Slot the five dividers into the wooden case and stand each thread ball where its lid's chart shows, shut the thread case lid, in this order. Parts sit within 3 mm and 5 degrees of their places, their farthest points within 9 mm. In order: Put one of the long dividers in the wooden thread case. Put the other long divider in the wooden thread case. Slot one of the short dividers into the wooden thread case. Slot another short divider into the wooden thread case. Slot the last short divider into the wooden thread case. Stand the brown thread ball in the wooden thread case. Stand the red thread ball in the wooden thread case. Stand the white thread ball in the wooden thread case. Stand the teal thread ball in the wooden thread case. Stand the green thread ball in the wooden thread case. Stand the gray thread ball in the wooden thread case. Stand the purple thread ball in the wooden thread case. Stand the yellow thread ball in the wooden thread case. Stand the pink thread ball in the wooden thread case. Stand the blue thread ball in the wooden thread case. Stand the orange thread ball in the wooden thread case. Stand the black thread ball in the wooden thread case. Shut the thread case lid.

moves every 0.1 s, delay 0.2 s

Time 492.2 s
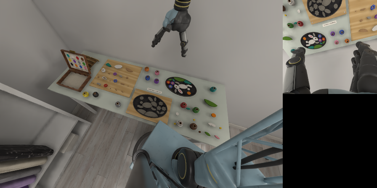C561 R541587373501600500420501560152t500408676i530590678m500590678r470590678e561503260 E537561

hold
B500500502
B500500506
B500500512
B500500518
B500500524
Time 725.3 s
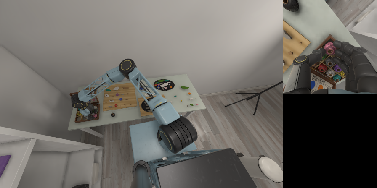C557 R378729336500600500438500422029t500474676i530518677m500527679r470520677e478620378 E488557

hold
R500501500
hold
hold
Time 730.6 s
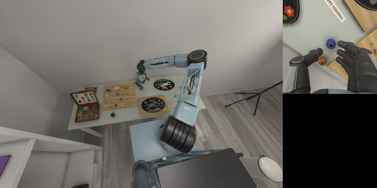C557 R501724430500600500438500422044t500465676i530532678m500533678r470533678e595606383 E488557

R500520496
R500523496e498515503
R500521497e500515502
R500515499
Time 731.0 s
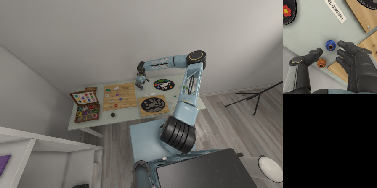C557 R501730428500600500438500422044t500465676i530532678m500533678r470533678e594610384 E488557

R500507500
hold
hold
Rt500502500i500498500m500498500r500499500
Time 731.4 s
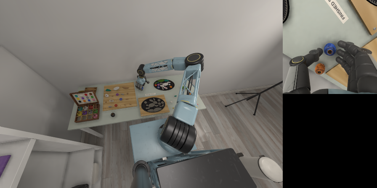C557 R501736428500600500438500422044t500465676i530532678m500533678r470533678e594613384 E488557

Rt500505500i500495500m500494500r500495500
Rt500509500i500491500m500491500r500492500
Rt500511500i500489500m500489500r500490500
Rt500501500i500499500m500499500r500500501
Rt500502499i500501500m500498499r500501500
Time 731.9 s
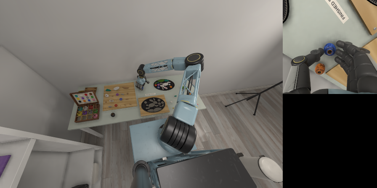C557 R501735428500600500438500422031t500472676i530524678m500526679r470525678e594612384 E488557

Rt500503498i500502499m500497498r500501499
Rt500506498i500497499m500495498r500497499
Rm500495499
Ri500498500
Rt500504499
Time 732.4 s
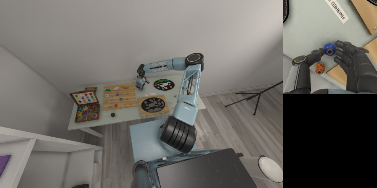C557 R501735428500600500438500422031t500473675i530524678m500527678r470525677e594612384 E488557

R499499500
R499493499
R497485498
R489477492e496486500
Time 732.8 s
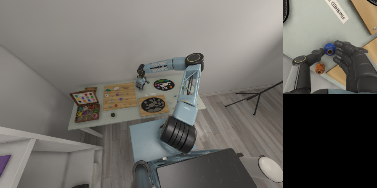C557 R501735428500600500438500422030t500473675i530522677m500527679r470523677e594612384 E488557

R478474485e491486502
R467474477e485484504
R460476472e476485507
R456479469e473487508
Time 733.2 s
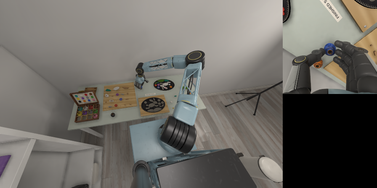C557 R496727425500600500438500422030t500473675i530522677m500527679r470523677e592607384 E488557

R455483468e469490509
R454487467e468492509
R454488467e464494509
R453490467e462497509
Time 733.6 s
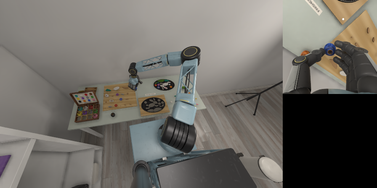C557 R477718411500600500438500422030t500473675i530522677m500527679r470523677e578601388 E488557

R453492467e462498508
R453494467e459499507
R453496467e457500506
R453497467e455502505
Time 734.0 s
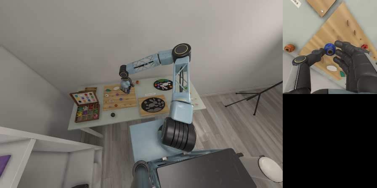C557 R460714399500600500438500422030t500473675i530522677m500527679r470523677e566600391 E488557

R453498467e454505504
R453499466e454507503
R452501466e452507501
R452502467e449506498
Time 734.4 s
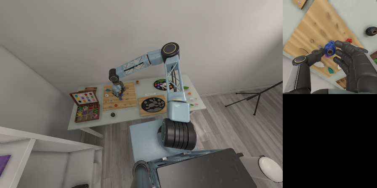C557 R440713386500600500438500422030t500473675i530522677m500527679r470523677e547600393 E488557

R453502467e450507496
R453503467e451508494
R453503467e450509492
R453504466e451509490
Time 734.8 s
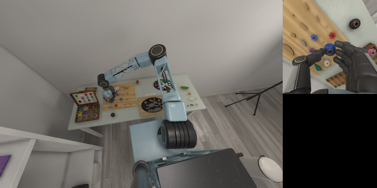C557 R421714372501600500438500422030t500473675i530522677m500527679r470523677e526603393 E488557

R453504466e449509487
R453505467e450510485
R453505467m500493498e451511483
R454506467e452512481
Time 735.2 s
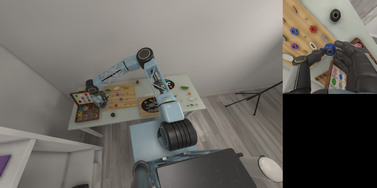C557 R401715359501600500438500422030t500473675i530522677m500527679r470523677e505606389 E488557

R454506467e453514479
R454508468e455512477
R456510469e455515475
R463512474500500501500
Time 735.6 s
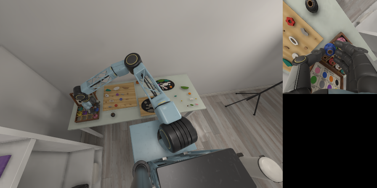C557 R382718345501600500438501422030t500473675i530522677m500527678r470523677e485612381 E488557

R472514479
R484514489
R494512495
R500508500
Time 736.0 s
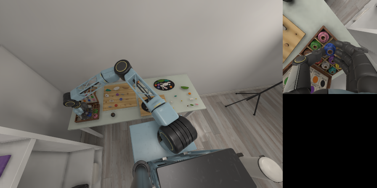C557 R365724334501600500438500422030t500473675i530522677m500527678r470523677e467618370 E488557

R501503500
hold
hold
hold
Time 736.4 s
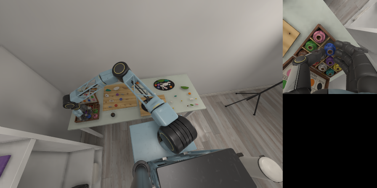C557 R364727333500600500438500422030t500473675i530522677m500527678r470523677e467619370 E488557

hold
hold
R501499500
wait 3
R500504500
R500508500e500507500
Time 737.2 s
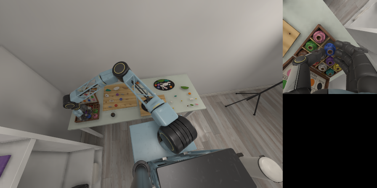C557 R364726333500600500438500422030t500473675i530522677m500527678r470523677e467619370 E488557

R500512500e498510499
R500513500e497511500
R500512500
R500509500
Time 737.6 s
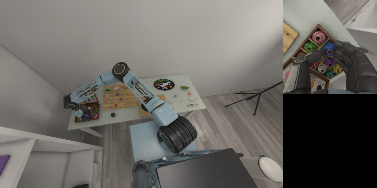C557 R364729333500600500438500422030t500473675i530522677m500527678r470523677e467620370 E488557

R501506500
hold
hold
R500499500t500502500m500496499
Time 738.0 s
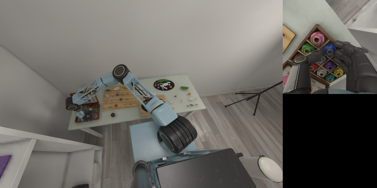C557 R364734333500600500438500422030t500473675i530522677m500527678r470523677e466624370 E488557

Rt500501500m500499500
R500498500t500499500m500501500r500501500
R500497500i500501500m500501500
R500491500t500499500i500502500m500501500r500502500
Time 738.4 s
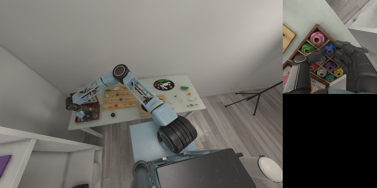C557 R364734333500600500438500422031t500473676i530522677m500527679r470523677e466624370 E488557

R502486502t500498500m500501500r500502500
R508482508t500495500i500507500m500505500r500506500
R517484515t500494500i500508500r500507500e518491513
R527486526500501500500i500507500m500503499e530490520
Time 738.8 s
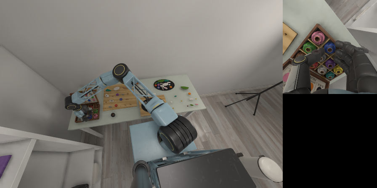C557 R365730334500600500438500422034t500471676i530524678m500529679r470525677e468620371 E488557

R536490534e538491524
R541493540500502500500r500502501e543490525
R542495541500503500500e544489523
R542497542500503499500i500501500e545491521
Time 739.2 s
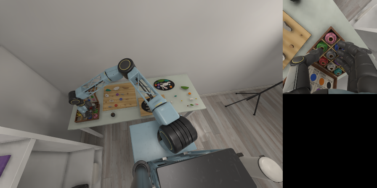C557 R374724343499600500437500422043t500466676i530531678m500532678r470531677e478616378 E488557

R542499541500503499500e545493519
R543499541500504500500e545494517
R543499541500504500500e546492515
R543499541501504500500e546494513
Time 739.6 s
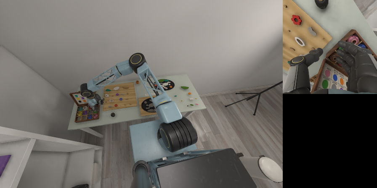C557 R392723360499600501434500425043t500466676i530532678m500532678r470533678e497613387 E488557

R542499541501504500500e546494511
R542500541500504500500e546494509
R542499541500504500500e544494507
R542499541501504500500e543494505
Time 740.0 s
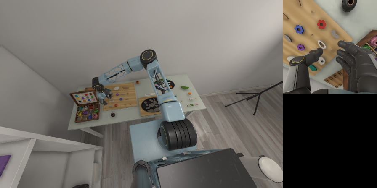C557 R409723376498600501430500429043t500466676i530532678m500532678r470533678e516610392 E488557

R542499541501504500500e541494503
R543499541501504500500e542496502
R543499541501504500500e541498501
R543499541500504500500e539496499
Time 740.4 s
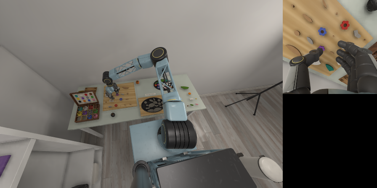C557 R427722393498600502426500433043t500466676i530532678m500532678r470533678e534608394 E488557

R542499541500504500500e537497498
R542499541501504500500e537498497
R542498541501504500500e534500497
R543499541501504500500e532500496
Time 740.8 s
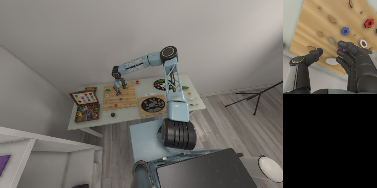C557 R444722410498600502422500437043t500466676i530532678m500532678r470533678e551606394 E488557

R542498541501504500500e531500495
R542499541501504500500e528502495
R542499541501503500500e526503495
R542500541501502500500e524503495
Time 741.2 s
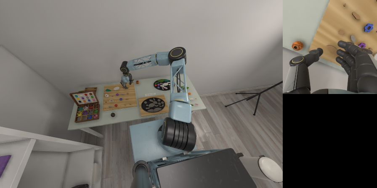C557 R464721429497600504418500442043t500466676i530532678m500532678r470533678e568607392 E488557

R541501539501502500500e522504495
R536502534e517504496
R529504528e511507498
R518506519
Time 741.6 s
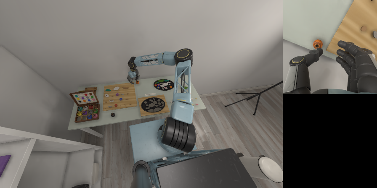C557 R479722444497600504417500445043t500466676i530532678m500532678r470533678e576609390 E488557

R510508511
hold
R501502501
R500500499500500500500
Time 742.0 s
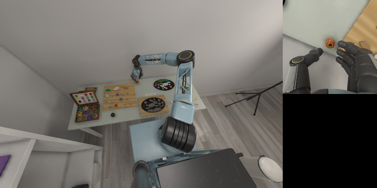C557 R488724452497600504416500445043t500466676i530532678m500532678r470533678e579611390 E488557

hold
R500501500
R499506499
R498512498
R498519497
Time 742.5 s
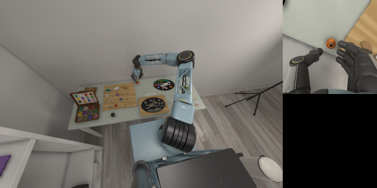C557 R488724452497600504416500445043t500466676i530532678m500532678r470533678e579612390 E488557

R498522498e497514502
R499520498e499513501
R500515499e499511501
R500507500
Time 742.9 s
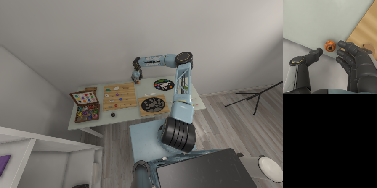C557 R488732452497600504416500445043t500466676i530532678m500532678r470533678e578617391 E488557

hold
R500500500
hold
Rt500502500i500499500m500499500r500498499
